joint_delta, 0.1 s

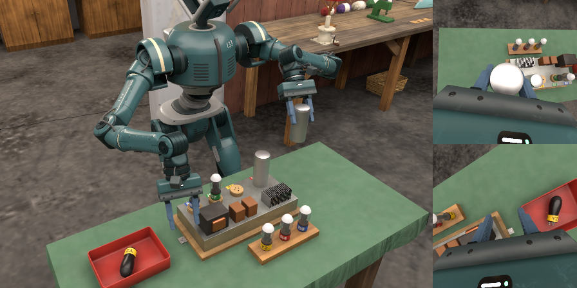R joints 57 47 -41 80 -130 87 32, 605 -387 151, 40 -9 -91, -25 -97 -1, 55. L joints 80 34 -64 115 -123 92 56, 514 84 281, 61 -17 -77, -27 -96 0, 50. Torso joints 369. Base. Camera 1270 -708 879, -71 44 -55, 52 85 1

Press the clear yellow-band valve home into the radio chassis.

R526447475497489507497500 L500500500500500500500490 B500500500
